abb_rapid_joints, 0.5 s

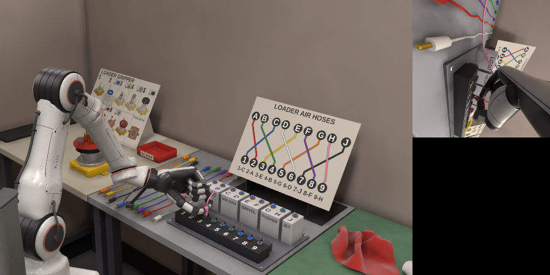R joints 13 15 132 -124 67 53, 479 -343 74, -33 -85 -41, 93 -36 0, 0, tips 24 53 155, 26 79 157, 9 64 89, -14 62 79, -31 59 72. Torso joints 466. Base. Camera -938 -658 890, 91 21 -36, 23 -97 2
MoveAbsJ [12.9,15.0,132.1,-124.4,66.9,53.2], vmax, fine, tool0;
g_MoveTo 0.0;
Set_thumb [23.9,52.8,154.7];
Set_index [25.8,79.3,156.9];
Set_middle [9.4,63.9,88.9];
Set_ring [-14.3,61.6,78.9];
Set_little [-31.2,59.5,72.0];
Set_torso [465.5];
Set_base [0.0,0.0,0.0];

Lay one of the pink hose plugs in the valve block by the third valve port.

MoveAbsJ [13.0,16.0,132.5,-125.6,67.3,54.7], vmax, fine, tool0;
g_MoveTo 0.5;
Set_thumb [29.0,78.7,139.8];
Set_index [31.9,55.3,140.9];
Set_middle [9.3,63.8,88.2];
Set_ring [-14.5,62.1,78.0];
Set_little [-30.6,59.8,72.0];
